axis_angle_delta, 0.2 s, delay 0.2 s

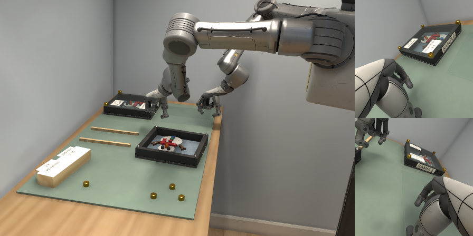R 571 -196 64, 1 13 -99, 100 -8 0, 28, tips 15 20 122, 17 81 124, 7 47 80, -11 44 71. L 723 0 82, -2 -12 -99, -99 14 0, 28, tips 15 -20 122, 17 -81 123, 7 -47 80, -11 -43 71. Base. Camera -32 1288 635, 43 -83 -35, -88 -47 6

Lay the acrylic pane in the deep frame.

right position: 4.3 -11.3 -1.4; rotation: -0.06 -0.01 -1.00 11.2; thumb: 0.0 0.0 0.0; index: 0.0 0.0 0.0; middle: 0.0 0.0 0.0; ring: 0.0 0.0 0.0
left position: 2.9 -9.4 -1.5; rotation: -0.02 -0.04 -1.00 10.4; gripper: 2.8; thumb: 0.0 -0.1 0.0; index: 0.0 0.0 0.0; middle: 0.0 0.0 0.0; ring: 0.0 0.0 0.0
base: 0.0 0.0 0.0
